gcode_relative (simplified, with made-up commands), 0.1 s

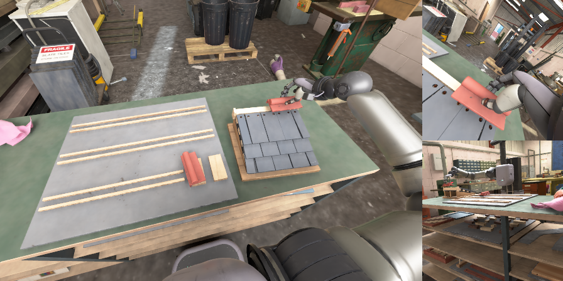R 511 -396 974, 27 23 -94, 96 -12 25, 16, tips 12 26 104, 20 54 106, 6 56 104, -9 36 46. Base. Head -14 53. Camera 123 -21 1345, 59 -15 -80, -25 -97 0

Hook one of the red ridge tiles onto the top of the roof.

G91 G1 X0.8 Y0.1 Z-3.4 A0.0 B0.0 C-0.4 S1.2
